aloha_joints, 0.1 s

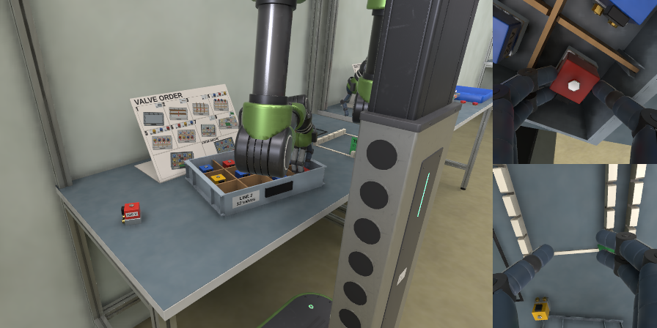R joints 65 -7 121 36 -94 124, 287 -513 151, 0 0 -100, -100 0 0, 44, tips 0 -31 146, 12 30 147, -12 30 147. L joints -61 -19 116 14 -56 162, 213 -84 58, -3 -5 -100, 23 -97 4, 37, tips 0 27 145, 12 -26 147, -12 -28 146. Torso joints 722. Base. Camera -367 733 512, 66 -63 -41, -69 -73 1
[-1.072, -0.339, 2.021, 0.248, -0.979, 2.828, 0.29, 0.000, 0.027, 0.145, 0.012, -0.026, 0.147, -0.012, -0.028, 0.146, 1.135, -0.115, 2.117, 0.622, -1.645, 2.170, 0.35, 0.000, -0.031, 0.146, 0.012, 0.030, 0.147, -0.012, 0.030, 0.147, 0.722, 0.000, 0.000, 0.000]

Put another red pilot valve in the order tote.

[-1.063, -0.342, 2.085, 0.243, -1.038, 2.840, 0.33, 0.000, 0.029, 0.145, 0.012, -0.027, 0.147, -0.012, -0.030, 0.146, 1.135, -0.115, 2.117, 0.622, -1.644, 2.169, 0.34, 0.000, -0.030, 0.146, 0.012, 0.030, 0.147, -0.012, 0.029, 0.147, 0.722, 0.000, 0.000, 0.000]
